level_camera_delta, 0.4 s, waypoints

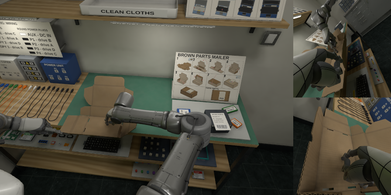R -166 796 585, 16 98 -11, -80 20 57, 0, tips 27 86 101, 31 119 131, 5 43 70, -11 41 64. L -511 775 520, 21 96 21, -95 24 -17, 0, tips 27 -86 101, 31 -119 131, 6 -43 73, -11 -41 64. Base. Camera 1661, 0 70 72, 100 0 0

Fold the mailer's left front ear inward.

R502509498497500496500t500500500i500498501m500500500r500500500 L525544497501503501500t499500501i500500500m500500496r500500500 B500500500
